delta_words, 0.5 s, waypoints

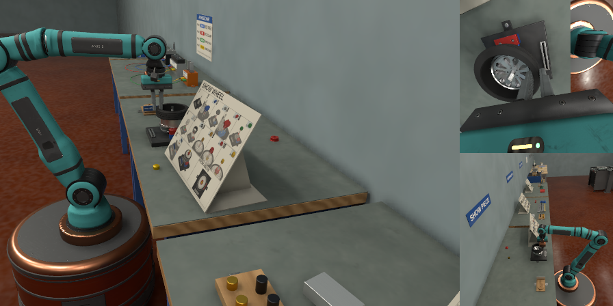R -267 402 1352, 0 100 0, -94 0 -33, 14. Base. Camera 535, 2 40 92, 100 -4 0

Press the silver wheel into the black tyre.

R left 1 down 24 ccw 1 close 8 B500501500
